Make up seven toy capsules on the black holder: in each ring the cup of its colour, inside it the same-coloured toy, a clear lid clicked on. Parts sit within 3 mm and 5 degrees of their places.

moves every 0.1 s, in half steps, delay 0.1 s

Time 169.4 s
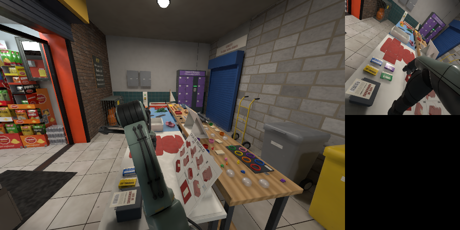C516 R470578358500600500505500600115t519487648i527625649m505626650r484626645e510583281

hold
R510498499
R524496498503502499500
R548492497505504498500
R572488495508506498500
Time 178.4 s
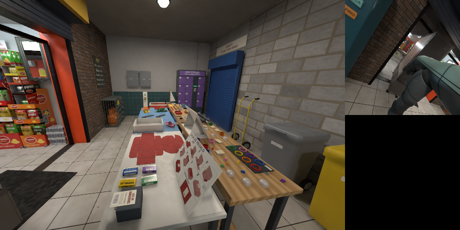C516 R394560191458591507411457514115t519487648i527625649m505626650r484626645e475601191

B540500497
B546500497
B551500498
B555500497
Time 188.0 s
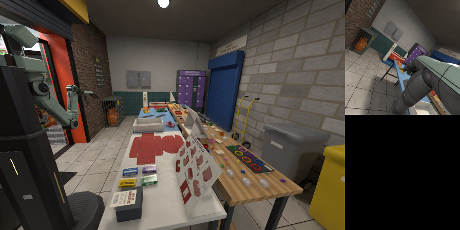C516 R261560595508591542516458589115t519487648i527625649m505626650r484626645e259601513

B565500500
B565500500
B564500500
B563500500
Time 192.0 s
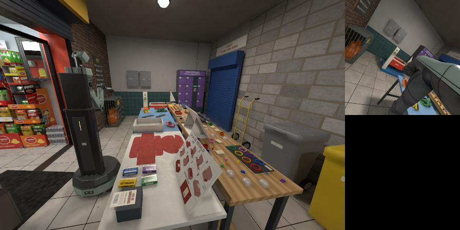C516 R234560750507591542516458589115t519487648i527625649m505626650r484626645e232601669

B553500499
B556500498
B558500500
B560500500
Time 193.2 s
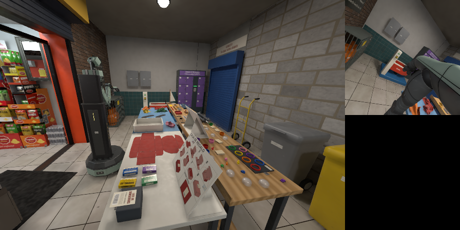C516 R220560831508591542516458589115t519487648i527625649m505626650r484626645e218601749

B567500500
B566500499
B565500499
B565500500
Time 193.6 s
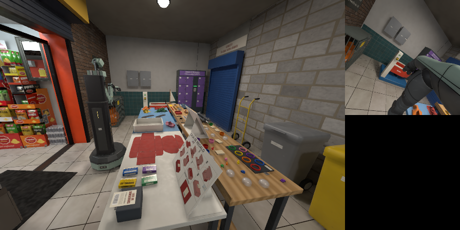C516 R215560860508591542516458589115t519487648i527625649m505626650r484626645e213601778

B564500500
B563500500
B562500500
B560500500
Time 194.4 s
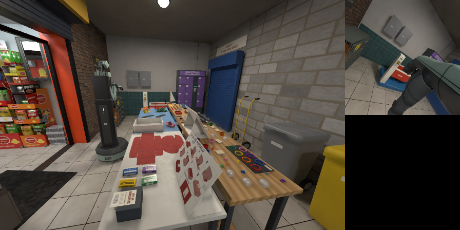C516 R206560913508591541516458589115t519487648i527625649m505626650r484626645e204601831

B549500500
B547500500
B543500500
B540500500
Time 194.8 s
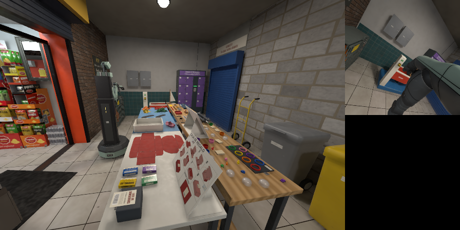C516 R203560933508591541516458589115t519487648i527625649m505626650r484626645e200601851

B537500500
B534500500
B531500500
B527500500
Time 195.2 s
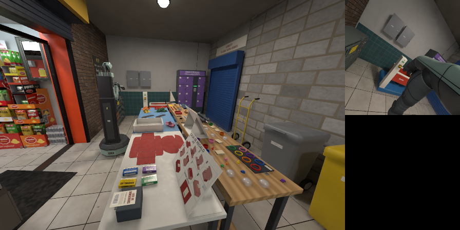C516 R200560948508591541516458589115t519487648i527625649m505626650r484626645e198601866

B523500500
B520500500
B516500500
B512500500
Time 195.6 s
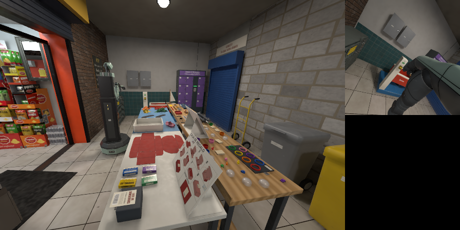C516 R199560957508591541516458589115t519487648i527625649m505626650r484626645e196601875

B509500500
hold
hold
hold
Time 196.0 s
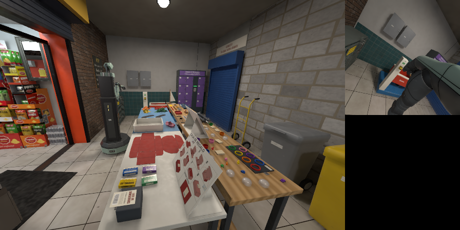C516 R198560960508591541516458589115t519487648i527625649m505626650r484626645e196601878

hold
hold
hold
B501500500
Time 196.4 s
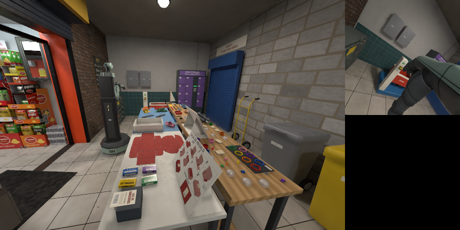C516 R198560959508591542516458589115t519487648i527625649m505626650r484626645e196601878

B506500500
B514500500
B522500499
B529500499
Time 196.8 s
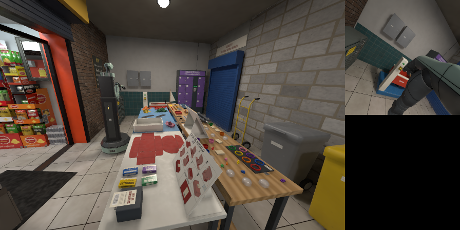C516 R198560964508590542516457589115t519487648i527625649m505626650r484626645e195601883

B536500498
B542500498
B547500498
B552500499
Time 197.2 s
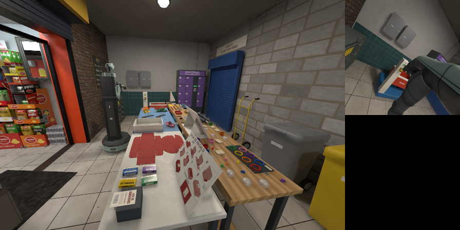C516 R195560982508591542517458589115t519487648i527625649m505626650r484626645e192601901

B556500499
B559500498
B561500498
B561500498
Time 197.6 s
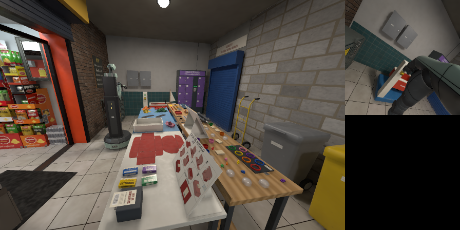C516 R192560999508591542517458589115t519487648i527625649m505626650r484626645e188601926

B562500498
B561500498
B559500498
B556500498
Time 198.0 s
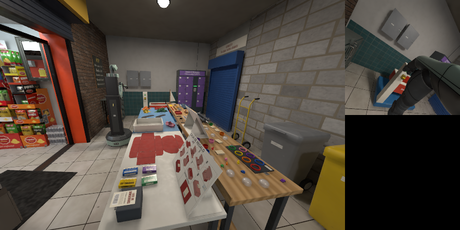C516 R188560999508591541517458589115t519487648i527625649m505626650r484626645e185601953

B552500498
B548500499
B543500499
B537500499
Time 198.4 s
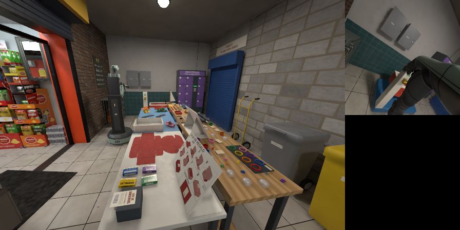C516 R186560999509591541518458589115t519487648i527625649m505626650r484626645e182601975

B530500499
B523500499
B515500500
B507500500
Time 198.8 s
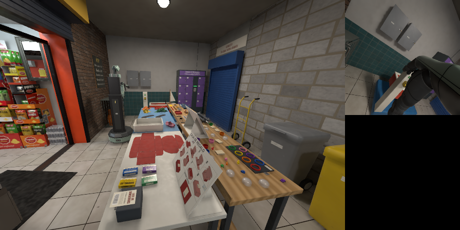C516 R184560999509591541518458589115t519487648i527625649m505626650r484626645e180601985

B503500499
B505500496
B509500491
B513500485
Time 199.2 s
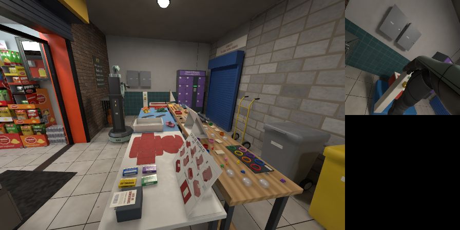C516 R186560999509590542519457588115t519487648i527625649m505626650r484626645e181601988

B518499480
B523499475
R503500499 B528499472
B531499468
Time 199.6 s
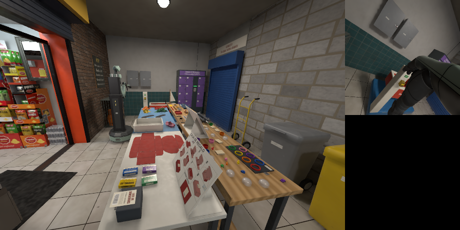C516 R197560999512591541526458587115t519487648i527625649m505626650r484626645e185601998

B535499463
B539498459
R502500501 B543498455
B546498453
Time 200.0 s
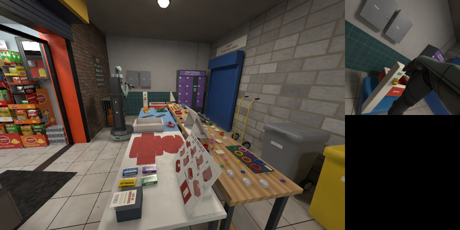C516 R216560999517591539536458583115t519487648i527625649m505626650r484626645e195601999

B550498449
B553497445
B555497441
B557497440
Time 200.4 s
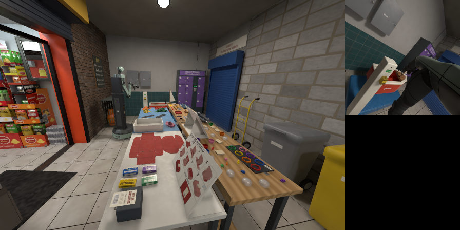C516 R245560999524591535550458576115t519487648i527625649m505626650r484626645e210601999

R503500499 B559496439
B561496436
B563496435
B564496434
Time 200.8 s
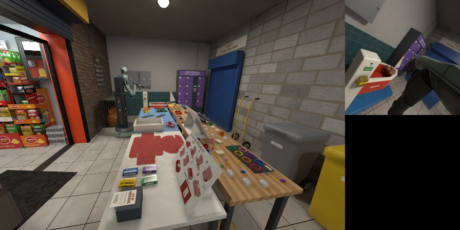C516 R281560999530591530564458564115t519487648i527625649m505626650r484626645e233601999

B565496432
R503500499 B566496432
B566495431
B566495431
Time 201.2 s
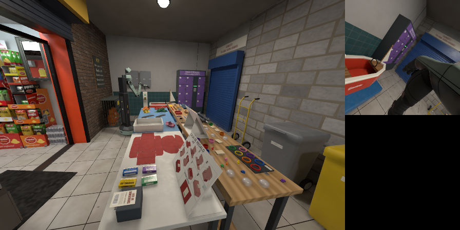C516 R322560999536591523576458549115t519487648i527625649m505626650r484626645e261601999

B565495433
B564496434
B563496436
B562496436
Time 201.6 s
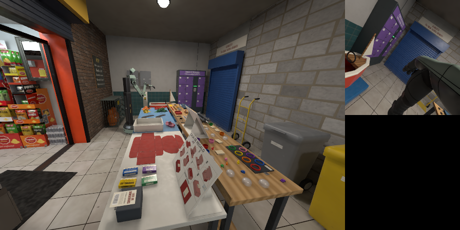C516 R362560999540591515585458532115t519487648i527625649m505626650r484626645e291601999

B561496436
B559496439
B556496442
B553496445
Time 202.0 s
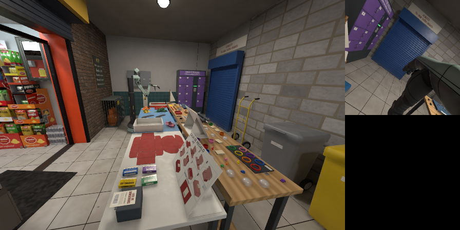C516 R398560999542591507589458515115t519487648i527625649m505626650r484626645e319601999

R497498498 B550497449
B547497453
B544497456
B541498460
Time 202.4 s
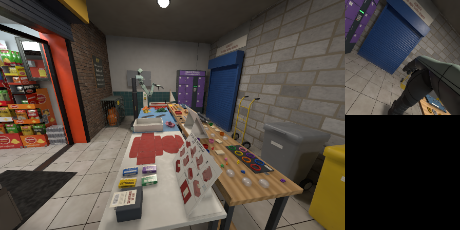C516 R424560999542591500591458500115t519487648i527625649m505626650r484626645e343601999

B537498465
R497498501 B533498468
B529499473
B524499479
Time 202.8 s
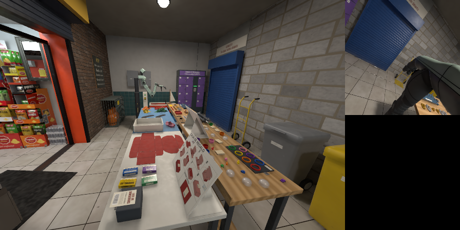C516 R441560999542591495590458490115t519487648i527625649m505626650r484626645e359601999

B520499483
R496500503 B516499486
B511499491
B506499495
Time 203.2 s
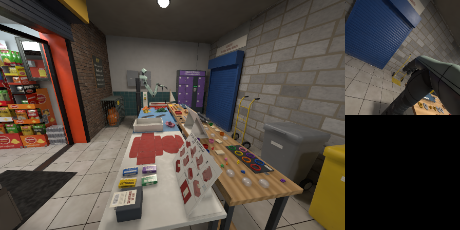C516 R449560999542591493590458486115t519487648i527625649m505626650r484626645e367601999

B503499497
R498498499 B503499498
B505499498
R503500499 B509499499
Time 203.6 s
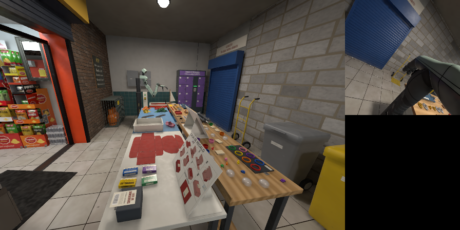C516 R450560999542591493589458486115t519487648i527625649m505626650r484626645e369601999

B514499500
B518500503
B521500505
B525500505
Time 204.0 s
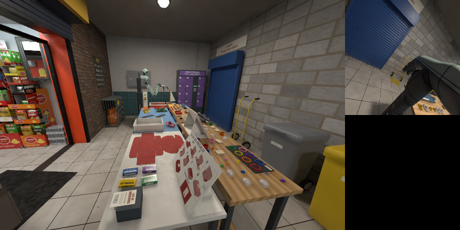C516 R458560999542591493589458485115t519487648i527625649m505626650r484626645e376601999

B529500506
B532500508
B535500508
B539501508
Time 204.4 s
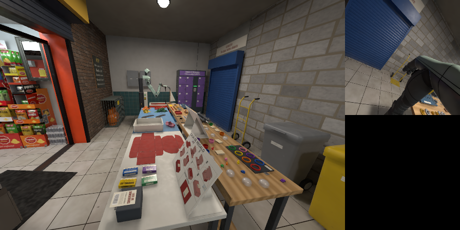C516 R472560999542591493589458484115t519487648i527625649m505626650r484626645e390601999

B542501508
B545501506
B548501505
B551501505
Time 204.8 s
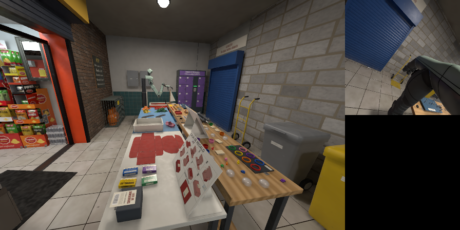C516 R491560999542591493589458485115t519487648i527625649m505626650r484626645e409601999

B553502504
B555502503
B557501500
B559501499
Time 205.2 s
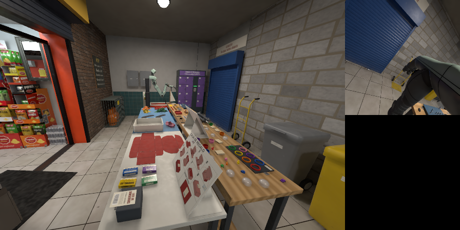C516 R515560999542591493589458486115t519487648i527625649m505626650r484626645e433601999

B561501500
B562501499
B564501498
B565501498
